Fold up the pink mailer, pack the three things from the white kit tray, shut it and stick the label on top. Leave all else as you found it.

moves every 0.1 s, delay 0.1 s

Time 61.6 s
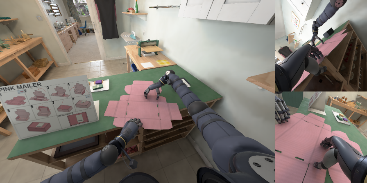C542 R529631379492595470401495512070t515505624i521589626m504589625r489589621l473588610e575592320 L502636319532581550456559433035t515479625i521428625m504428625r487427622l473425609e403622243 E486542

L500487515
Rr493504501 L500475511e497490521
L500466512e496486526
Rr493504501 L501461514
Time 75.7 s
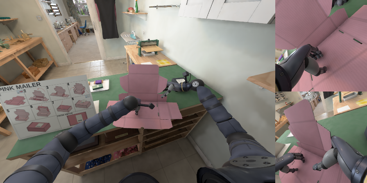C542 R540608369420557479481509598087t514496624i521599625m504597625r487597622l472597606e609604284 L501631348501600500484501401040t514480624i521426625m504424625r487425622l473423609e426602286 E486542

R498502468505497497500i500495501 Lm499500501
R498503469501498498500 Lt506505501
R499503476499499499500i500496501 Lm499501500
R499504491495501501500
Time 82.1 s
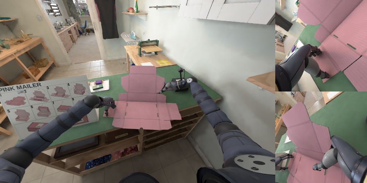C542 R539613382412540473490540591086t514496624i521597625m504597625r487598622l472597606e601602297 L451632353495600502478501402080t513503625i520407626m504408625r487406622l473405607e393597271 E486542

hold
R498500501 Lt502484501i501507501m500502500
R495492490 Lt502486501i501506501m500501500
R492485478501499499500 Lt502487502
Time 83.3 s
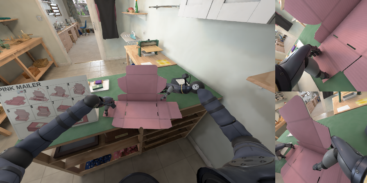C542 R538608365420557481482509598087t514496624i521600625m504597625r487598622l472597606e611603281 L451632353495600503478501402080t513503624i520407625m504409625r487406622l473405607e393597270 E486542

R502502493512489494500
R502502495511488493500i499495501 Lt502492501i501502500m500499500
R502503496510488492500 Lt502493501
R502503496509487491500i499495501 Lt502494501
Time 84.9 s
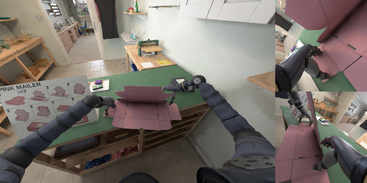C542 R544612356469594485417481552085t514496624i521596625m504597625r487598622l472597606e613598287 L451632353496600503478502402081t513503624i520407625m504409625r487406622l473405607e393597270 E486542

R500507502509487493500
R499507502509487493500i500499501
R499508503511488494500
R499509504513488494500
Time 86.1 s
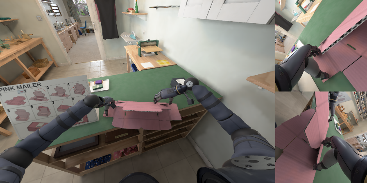C541 R545622358495598518400494505087t514496624i516600624m504597625r487598622l472597606e611598290 L451632353495600502478501402080t512502624i520406625m504407625r487406622l473405607e393597271 E486542

R497539505490500489500i505494502 Lt503495501i500503500m501501500
R498504507499500500500i506492503 L498505507 B500500500
R498504507
Ri506491502
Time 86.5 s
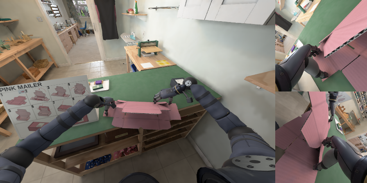C542 R545621358489598515401489505086t514496624i520598625m504597625r487598622l472597606e611598288 L451631353495600501478500403075t514498625i521408625m504407625r487406622l473405607e394597271 E486542

R500505500i503493501
Ri502493501
L500506501t501504499i500498500m500499500
hold
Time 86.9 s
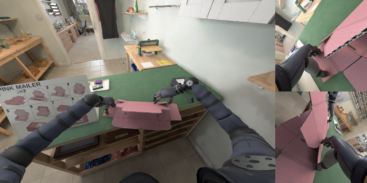C542 R544622358492599515401491505086t514496624i522597625m504597625r487598622l472597606e611598289 L451632353495600501478500403074t515497625i521409625m504408625r487406622l473405607e394596270 E486542

Ri502493501 Lt501504499
Ri501492501 Li501496500
Lt501503500
L499505500
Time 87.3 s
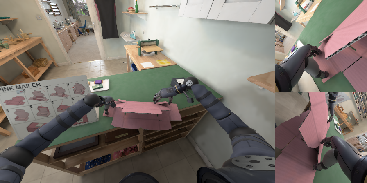C542 R544622358493599515400492505086t514496624i522597625m504597625r487598622l472597606e611598289 L451632353495600502478501403076t515499624i520409626m504407625r487406622l473405607e394597270 E486542

hold
Ri500491502
hold
hold
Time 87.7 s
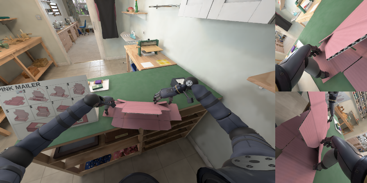C542 R544622358493599515400492505086t514496624i522598625m504597625r487598622l472597606e611598289 L451632353495600502478501403078t515500624i521406626m504407625r487406622l473405607e394597270 E486542

R502500499494505499500
R503494498489510501500 Lt500502500
R503490498487512503500i500493501
R501488497487512504500i500497500
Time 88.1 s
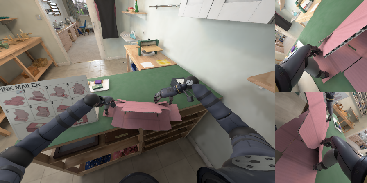C542 R545621357492599508401491512083t514496624i521593627m504597625r487598622l472597606e611597289 L451632353495600502478501403079t515500624i521406626m504407625r487406622l473405607e394597270 E486542

R500489498488512504500i500500499 L499505499
R500491499489512505500i500502499 Lt502501501
R499494500490512506500i500504499 Lt502500501m499500501
R499496501491513506500i500504500 Li499501500
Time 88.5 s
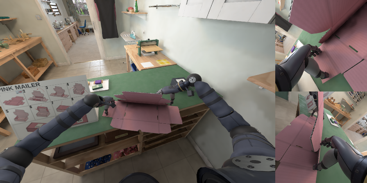C542 R545616355486599492406489532082t514496624i521591626m504597625r487598622l472597606e612596289 L451632353495600502477501403080t514501624i522406625m504407625r487406622l473405607e394597270 E486542

R499496501491514506500i500505500
R498496501491513506500 Lt503499500
R498497502491513507500i501503500
R498497503491514507500
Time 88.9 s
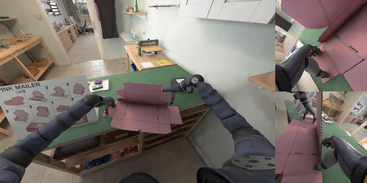C542 R544614355474595483415486551085t514496624i521596626m504597625r487598622l472597606e613597287 L451632353495600502477501403079t514501625i521406625m504407625r487406622l473405607e393597270 E486542

R498498503492514507500
R498498503492513507500i500500499 Lt503498500
R498499503491513507500
R498499504491513507500 Lm499500500
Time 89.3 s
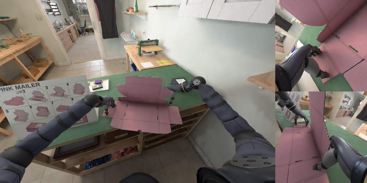C542 R543613356460589478429485569086t514496624i521598626m504597625r487598622l472597606e613599284 L451632353495600502477501403080t514501625i521406625m504407625r487406622l473405607e393597270 E486542

R498499504491512508500 Lt504498500
R498499506492512509500i500499500 Lt504497500
R498500508492512510500
R498500508491512510500
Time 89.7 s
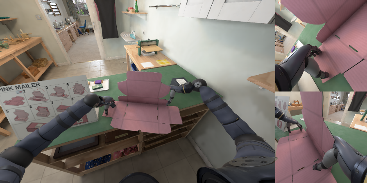C542 R541611358446580476445488582086t514496624i521598625m504597625r487598622l472597606e613601282 L451632353495600502477501403080t515501624i521406625m504406625r487406622l473405607e393597270 E486542

R497500509491512509500i500500501
R496500511491513509500 Li500501500
R496501512490512508500 Lt503497500
R497501513489512506500
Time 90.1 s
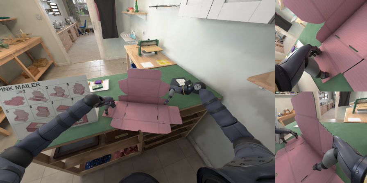C542 R540611362431568477462493592086t514496624i521598625m504597625r487598622l472597606e612603280 L451632353495600502477501403079t515501624i521406625m504406625r487406622l473405607e393597270 E486542

R498502516489511504500 Lt503496501
R500503519488510502500 Lm500501500
R504506525486509501500
R508508529486509500500
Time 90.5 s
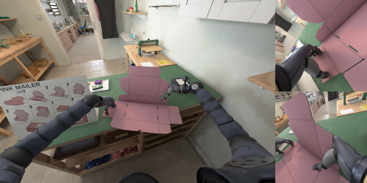C542 R539611369422559478479509597086t514496624i521598626m504597625r487598622l472597606e609603286 L451632353495600502477501403078t516500624i521407625m504406625r487406622l473405607e393597270 E486542

R506506520491506500500 Lt502497501
hold
hold
Lt501497500
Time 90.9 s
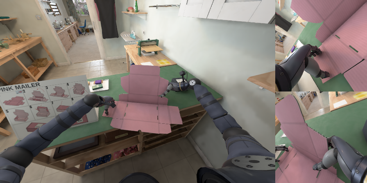C542 R541613376420556477486520597086t514496624i521598626m504597625r487598622l472597606e607602289 L451632353495600502477501403078t516500625i521407625m504407625r487406622l473405607e393596270 E486542

Lt501497500
R500501501e493506500
Re486512501 Lm500500501
Re486513501
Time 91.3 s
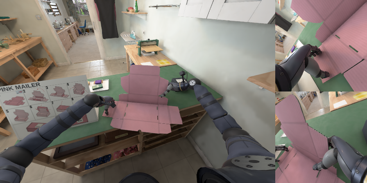C542 R541613376420556477486520597086t514496624i521598626m504597625r487598622l472597606e604605289 L451632353495600502478501403078t516500624i521407625m504407625r487406622l473405607e394597270 E486542

hold
Lt500497500
hold
hold
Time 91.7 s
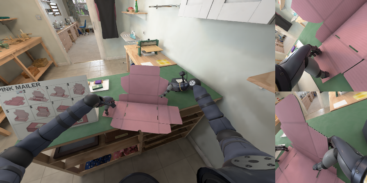C542 R541613376421556477486520597086t514496624i521598626m504597625r487598622l472597606e602607289 L451632353495600502478501403078t516500624i521407625m504407625r487406622l473405607e394597270 E486542

R521500497500502500500 L499498500i500501500m500501500r500501500l500501501
R543500493500504500500 L499490500t500496500i500502500m500503500r500503500l500502501
R552499489500505500500 L500482500t499494501i500503501m500502500
R549497486501504500500 L502477499t500489501i500506501m500503500r500503500l500502501
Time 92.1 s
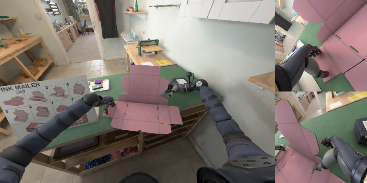C542 R553613373420556480490520598086t514496624i521598626m504597625r487598622l472597606e607605285 L451629352495600501478500402073t516497624i521408625m504408625r487408622l473407608e394596269 E486542

R540496484502503499500 L500477500t499500500i500502500
R530496483503503497500t501501500r500499500l500501500 L500479500t500498500m500501500r500502500l500502501
R520493480504502495500i500499500 L502480497500501499500t500504499m500502500
R514489477505501492500t500502500i500497500m500498500r500498500l500499500 L505478492501502499500t500499500m500501500r500503500l500503501
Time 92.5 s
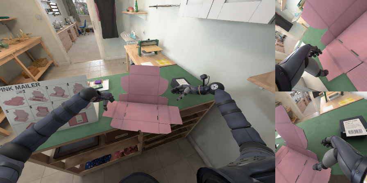C542 R568612367420559487495516599085t515497624i521598626m504597625r487597622l472597606e615603274 L451620352495600502478501403067t515492625i521411626m504410626r487411622l473409608e393593272 E486542

R510485475507501489500t500505501i500499500 L508478486502504498500t500494500i500503500m500503500r500502500
R506481475508500486500t500503500i500499500m500497500r500497500l500500501 L510478483503505498500t500499500i500499500m500500499r500502500
R503480476509499485500t500505501i500499500m500499500r500497500l500499501 L510480481503505497500t500496500i500502500m500502500l500501500
R500481477509498485500t500513501i500494501m500497500r500496500l500496502 L510481482502505497500t500502500i500502500m500503500r500502500l500501500
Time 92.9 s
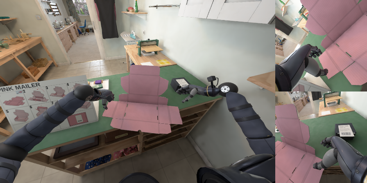C542 R573604356434575496499504600079t515501625i521595626m504595625r487594622l472597606e622599261 L456610345499600506471506404063t515490625i521411626m504412625r487413622l473411609e390590271 E486542

R497483479508497484500t500502500i500497500m500496500 L509483483502505497500t500498500i500501500m500501500l500501500
R495485481508497484500t500500499i500498499m500495500r500496500l500496501 L508483484503505498500t500493499i500503500m500502500r500502500l500501500
R491490483508496485500t500496499i500500499l500498501 L504484488502503498500t500500499i500500499
R487494485507495486500t500500499i500497499m500496500r500497500l500498501 L500486491502502498500t500496500i500503500m500503500r500501500l500501500e493493497
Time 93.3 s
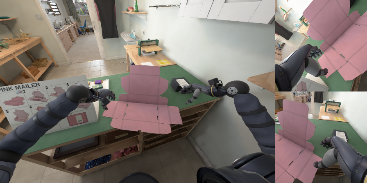C542 R572599349451587503495493600071t515505625i521591626m504590625r487591622l472591608e624597257 L459603339502600509466510407057t515486624i521414626m504414625r487415622l473413609e389590270 E486542

R481497490506494487500t500501500i500499500m500499500r500498500 L496487493502500498500t500505500m500502500r500501500
R474498494506493488500t500510500i500495501m500497500r500497500l500497501 L493488493502497499500t500503500r500501500l500501500
R466499497506492489500t500503500i500497500m500499500 L490488492501495499500i500501500
R461500499506492489500t500510500i500493500m500497500r500497500l500497500 L488489491501494499500t500501500i500501500m500501500r500501500
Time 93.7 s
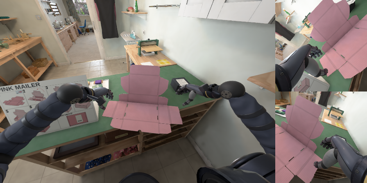C542 R564598345468594508484486598064t515509625i521588626m504588625r487587622l472589609e626593258 L457597336504599513468513406058t515489624i521416626m504417625r487416622l473414609e386587268 E486542

R461501502505492491500t500498500i500499500m500497500 L487491491501493499500
R465501503504492493500t500503500i500499500m500498500e504468531 L488493492502493500500
R468501504503493494500t500497500i500499500m500498500r500498500l500499500e496484532 L489495492501493500500
R467502505503493494500e479518536 L489495492501493500500
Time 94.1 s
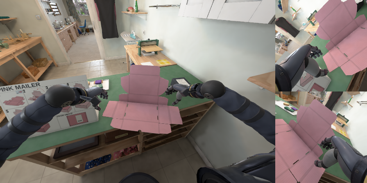C542 R549599346480597512470483594058t515512625i521585626m504585625r487585622l472587609e629580270 L452594333504599515477516404057t515489624i521417626m504417625r487416622l473414609e382586265 E486542

R461502506503492494500e465539541 L488495492501492500500
R455503508503491493500t500501500r500499500l500499500e458537545 L486495491501491500500t500499500i500501500r500501500l500501500
R451503510503490492500t500506500i500498500m500499500r500499500 L484496490501490500500
R454503509503491493500t500501500i500499500 L485497491501491500500
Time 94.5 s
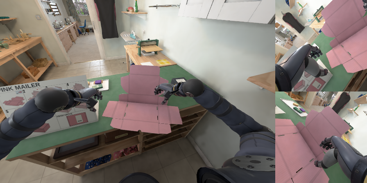C542 R529600349489598514456483588057t515512625i521583625m504584625r487583622l472585609e611593292 L445591328502598517492518402056t515489624i521418626m504417625r487417622l473415609e379584260 E486542

R472501504502494496500i500499500m500499500 L492498495500495500500
R492500501m500499500 L498499498500498500500
R502500500
hold
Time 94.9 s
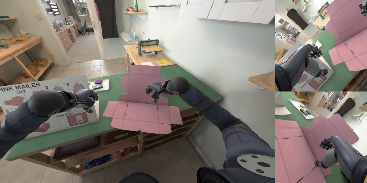C542 R522600351492599515450483585056t515512625i521582625m504583625r487583622l472585609e605596298 L443591327501598518497518402056t515489624i521418626m504417625r488417622l473415609e378584259 E486542

hold
hold
L499500500
hold
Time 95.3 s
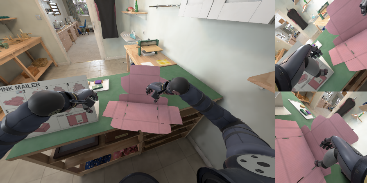C542 R522600351492599515450483585056t515512625i521582625m504583626r487583622l472585609e605596298 L443591327501598518497518402056t515489624i521418626m504417625r488417622l473415609e378584259 E486542

hold
L499500500
hold
hold
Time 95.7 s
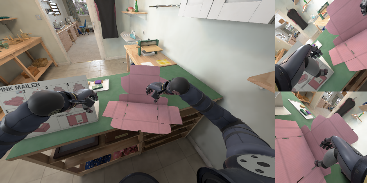C542 R522600351492599515450483585056t515512625i521582625m504583626r487583622l472585609e605596298 L443591327501598518497518402056t515489624i521418626m504417625r488417622l473415609e378584259 E486542

Re494509498
Re484521496
Re477528495
Re474529495
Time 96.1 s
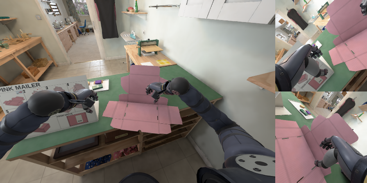C542 R522600351492599515450483585056t515512625i521582625m504583626r487583622l472585609e602600297 L443591327501598518497518402056t515489624i521418626m504417625r488417622l473415609e378584259 E486542

Re472528495 L500500500
Re471525495
Re480516496
hold
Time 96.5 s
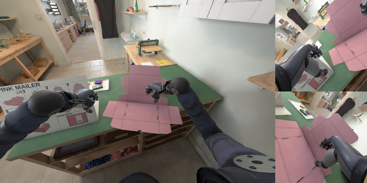C542 R522600350491598515450483585056t515512625i521582625m504583626r487583622l472585609e590612295 L443591327501598518497518402056t515489624i521418626m504417625r488417622l473415609e378584259 E486542

hold
hold
E506500
E526500
E550500
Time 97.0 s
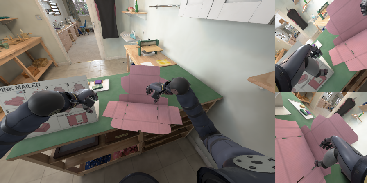C542 R524601350492599515452483586056t515512625i521582625m504583626r487583622l472585609e589613293 L444591328501598518495518402056t515489624i521418626m504417625r488417622l473415609e378584260 E487542

E564500
E555500
hold
hold
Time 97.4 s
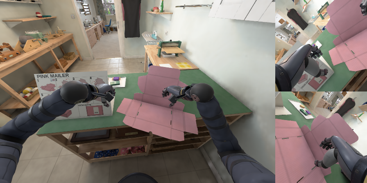C542 R549601343496599517471483594056t515512625i521582625m504583626r487583622l472585609e600613273 L466591337505598517475518405056t515489624i521418626m504417625r488417622l473415609e388584285 E499542

hold
hold
hold
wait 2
B500500502
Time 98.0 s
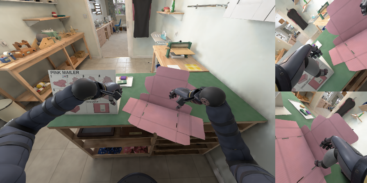C542 R554600340496599517476483595056t515512625i521582625m504583626r487583622l472585609e603613268 L472591339506598517470518406056t515489624i521418626m504417625r488417622l473415609e391584291 E502542

B499500507
R500500500 B498500516
B498500525
B497500533
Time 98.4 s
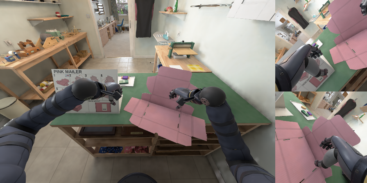C542 R554601340496599517476483595056t515512625i521582625m504583626r487583622l472585609e603613267 L472591339506598517470518406056t515489624i521418626m504417625r488417622l473415609e391584292 E502542

L499500500 B496500540
R499500500 B495500547
L499500499 B495500554
B494500560
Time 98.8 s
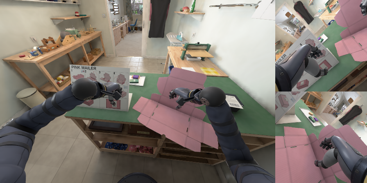C542 R554601340496599517476483595056t515512625i521582625m504583626r487583622l472585609e603613266 L472591339506598517470518406056t515489624i521418626m504417625r488417622l473415609e392584294 E502542

R499499500 B494500566
R499499500 B493500571
R499500500 L499499499 B493499575
B492499578
